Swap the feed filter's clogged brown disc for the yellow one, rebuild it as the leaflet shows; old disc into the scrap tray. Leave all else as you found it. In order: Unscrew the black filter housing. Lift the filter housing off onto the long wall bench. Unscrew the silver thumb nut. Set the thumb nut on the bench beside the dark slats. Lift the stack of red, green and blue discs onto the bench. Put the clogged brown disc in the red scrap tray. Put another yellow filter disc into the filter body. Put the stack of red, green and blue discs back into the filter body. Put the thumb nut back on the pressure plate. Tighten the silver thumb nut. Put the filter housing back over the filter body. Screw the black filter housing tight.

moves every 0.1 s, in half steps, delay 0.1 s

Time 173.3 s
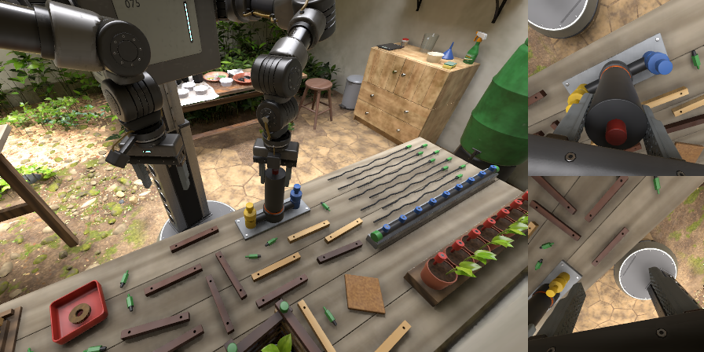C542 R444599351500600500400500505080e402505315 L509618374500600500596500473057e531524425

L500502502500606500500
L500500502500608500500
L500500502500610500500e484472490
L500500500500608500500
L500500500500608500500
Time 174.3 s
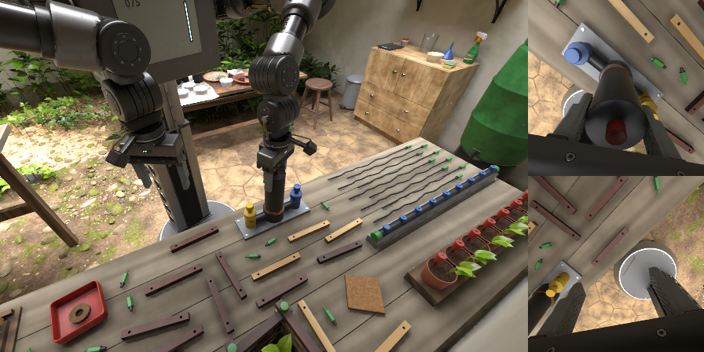C542 R444599351500600500400500505080e402505315 L508619374499600500436500424057e527513422

L500502500498608500500e500502500
L500500500498608500500e502506500
L500500500498604500500e502506500
L500500500498586500500
L500500500498566500500e500500500
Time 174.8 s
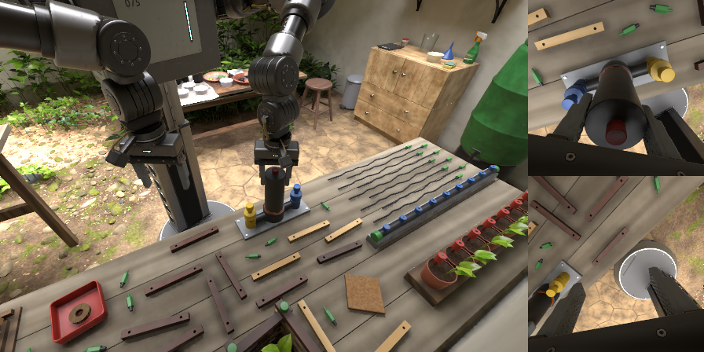C542 R444599351500600500400500505080e402504315 L509619374500600500401500514057e526513421

L500500500498558500500e502506500
L500500500498556500500
L500500500498556500500e502506500
L500500500498556500500
L500500500498556500500
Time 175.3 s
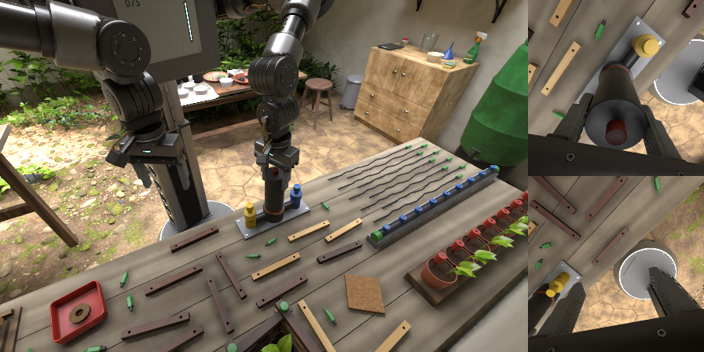C542 R444599351500600500400500505080e402504315 L509619374500600501424500565057e526513421

L498500500498556500500e500500500
L498500500498558500500e505506503
L500500500502480500500e495496497
hold
hold
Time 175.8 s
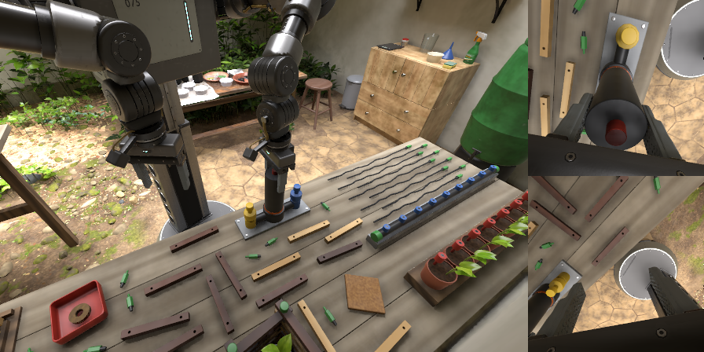C542 R444599351500600500400500505080e402505315 L509619374500600500447500585057e526512421

hold
L500500500500498500500
L500500500500502500500
L500500502500508500500e505504503
L500500502500516500500e507510504
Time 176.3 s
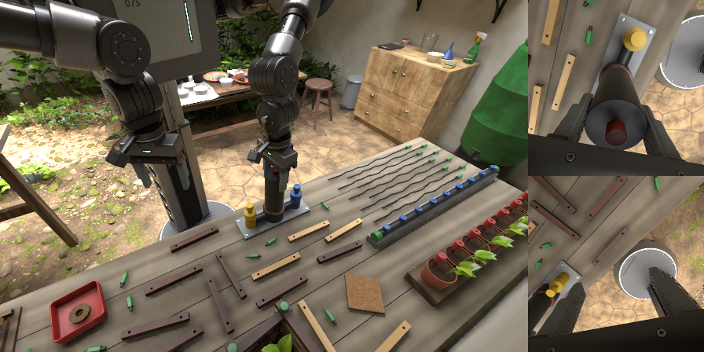C542 R444599351500600500400500505080e402505315 L509619374500600500439500580057e526512421

L500500502500518500500
L500500502500516500500
hold
hold
L500500502500506500533
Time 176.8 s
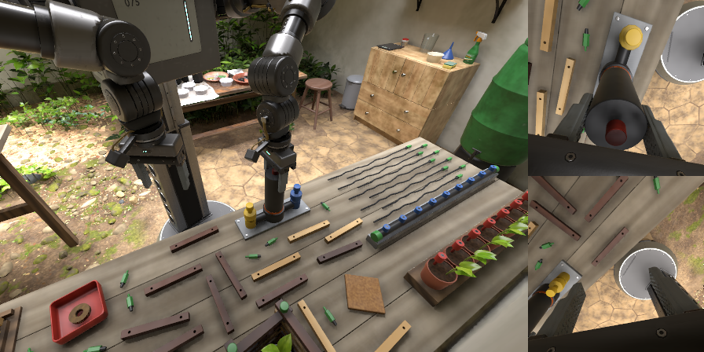C542 R444599351500600500400500505080e402504315 L509619374500600500447500585057e526513421

hold
hold
hold
hold
hold
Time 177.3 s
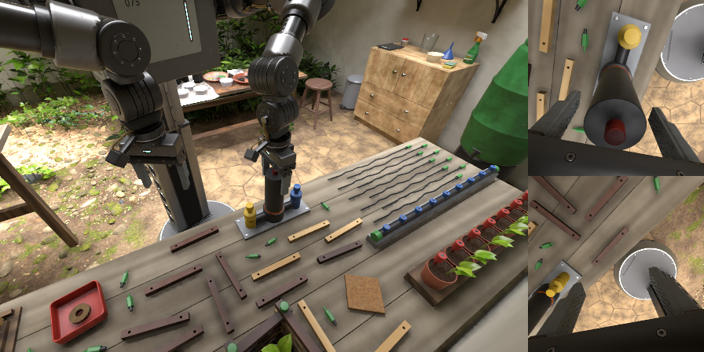C542 R444599351500600500400500505080e402504315 L508619374500600500448500586090e526513421

L500496500
L500480500
L500460500
L502432500
L505414505500500500510
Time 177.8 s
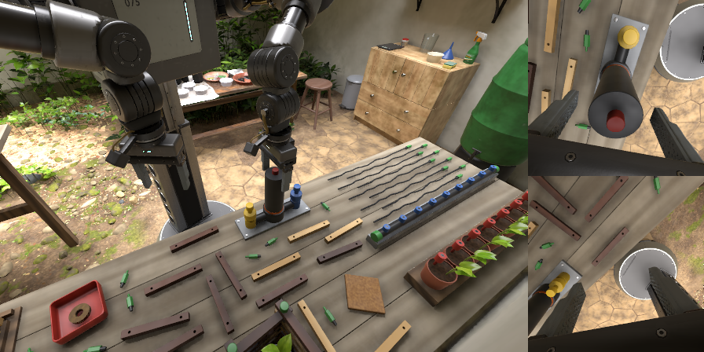C542 R444599351500600500400500505080e402504315 L508613374500600500449500586090e527510422

L522416520
L548430540
L574458560
L593482575
L600494581
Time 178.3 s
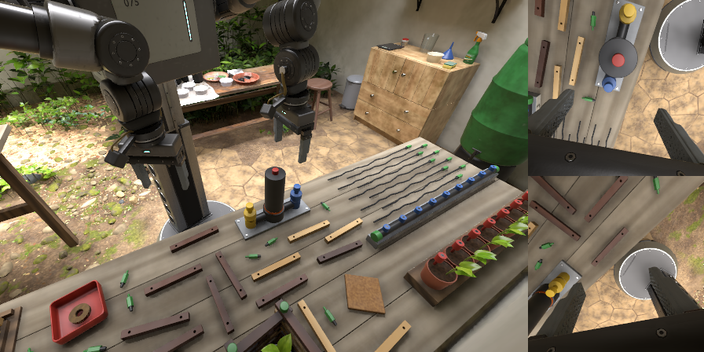C542 R444599351500600500400500505080e402504315 L520596384500600500449500586100e534495434

L600494581
L591494575e556510585
L577496565e546514574
L557498548
L538498529
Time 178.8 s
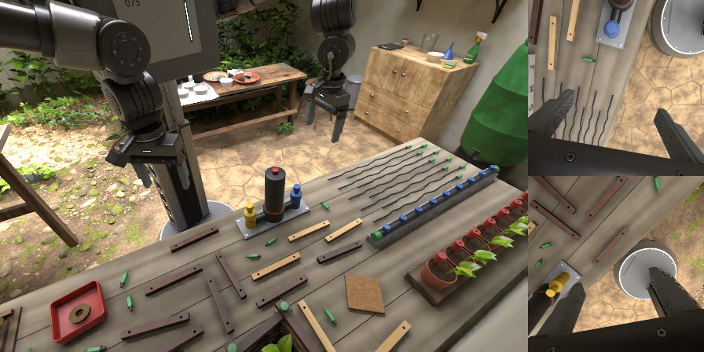C542 R444599351500600500400500505080e402504315 L544594404500600500449500586100e550495457

L517498514
hold
hold
L500500500
hold
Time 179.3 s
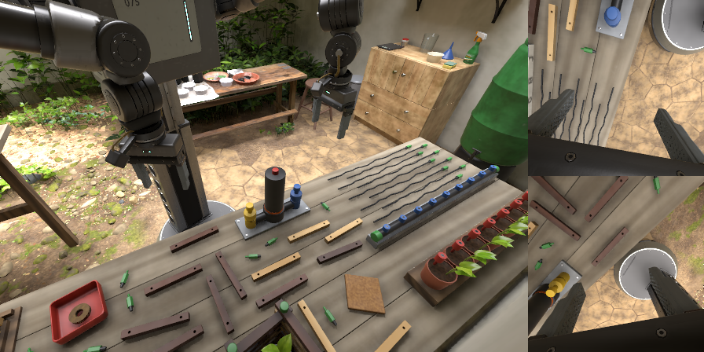C542 R444599351500600500400500505080e402504315 L548594407500600500449500586100e551495461

hold
hold
hold
hold
hold
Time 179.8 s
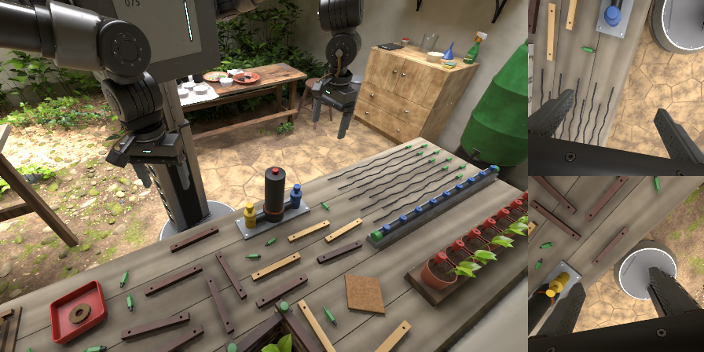C542 R444599351500600500400500505080e402504315 L548594407500600500449500586100e551495461

hold
hold
hold
hold
hold
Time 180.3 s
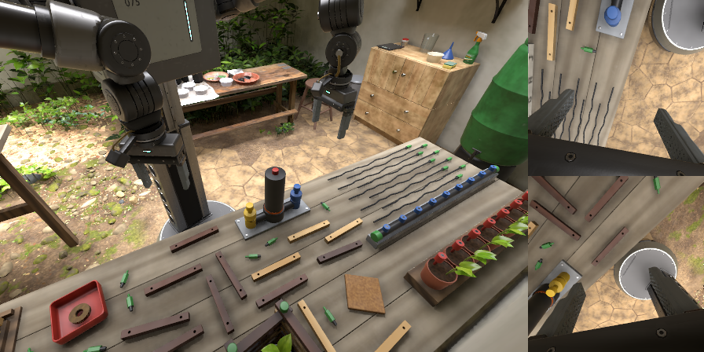C542 R444599351500600500400500505080e402504315 L548594407500600500449500586100e551495461

done
